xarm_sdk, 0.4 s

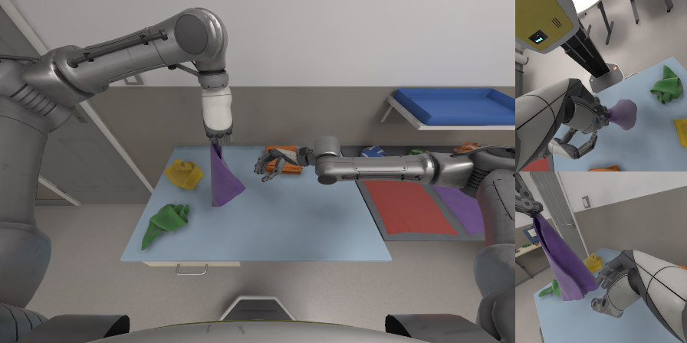R 546 -16 1023, -36 65 -67, 88 48 0, 29, tips 15 29 134, 25 74 135, 6 73 136, -11 74 131. L 537 112 1193, 43 8 -90, 89 16 43, 0, tips 18 -48 134, 27 -57 137, 6 -47 133, -12 -51 131. Base. Head 0 48. Camera 135 -1 1498, 67 0 -75, 0 -100 0
right.set_servo_cartesian([546.0, -15.7, 1023.1, -180.0, -48.3, 118.9])
right.set_gripper_position(236)
right.move_thumb(15.0, 28.6, 133.7)
right.move_index(25.2, 73.7, 135.0)
right.move_middle(6.4, 73.5, 135.7)
right.move_ring(-11.4, 73.8, 131.0)
left.set_servo_cartesian([537.3, 111.7, 1193.3, 154.2, -0.1, 100.1])
left.set_gripper_position(0)
left.move_thumb(18.1, -47.8, 133.7)
left.move_index(27.3, -56.7, 136.5)
left.move_middle(5.7, -47.2, 133.0)
left.move_ring(-11.6, -51.4, 131.2)
base.move(0.0, 0.0, 0.0)
head.move(-0.1, 48.0)

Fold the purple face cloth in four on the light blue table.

right.set_servo_cartesian([534.2, 17.3, 1003.9, -180.3, -52.8, 108.2])
right.set_gripper_position(244)
right.move_thumb(14.3, 27.3, 133.9)
right.move_index(25.3, 73.8, 134.9)
right.move_middle(6.3, 73.8, 135.7)
right.move_ring(-11.4, 74.3, 131.0)
left.set_servo_cartesian([537.2, 111.7, 1193.5, 154.2, -0.2, 100.1])
left.move_thumb(23.6, -86.1, 111.4)
left.move_index(18.0, -29.2, 123.2)
left.move_middle(4.7, -39.1, 127.7)
left.move_ring(-11.6, -52.2, 131.2)
base.move(0.2, -0.2, 0.0)
